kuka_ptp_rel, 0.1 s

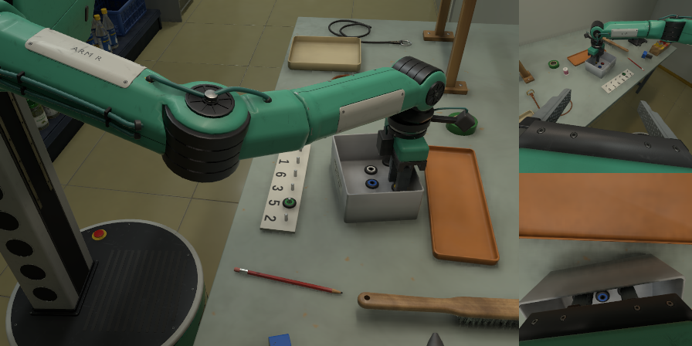R joints 73 20 -84 57 -105 82 -147, 746 -164 17, 1 -2 -100, 8 -100 2, 34. L joints 30 76 -15 144 -88 49 2, 432 197 327, 48 -72 -51, -84 -54 -3, 110. Torso joints 651. Camera 545 -840 625, -6 76 -65, 100 5 -4

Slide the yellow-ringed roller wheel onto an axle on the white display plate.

R: PTP_REL {A1 0.01, A2 -0.03, A3 -0.01, A4 -0.14, A5 0.02, A6 0.03, A7 -0.10}
R: GRIP(15.4)
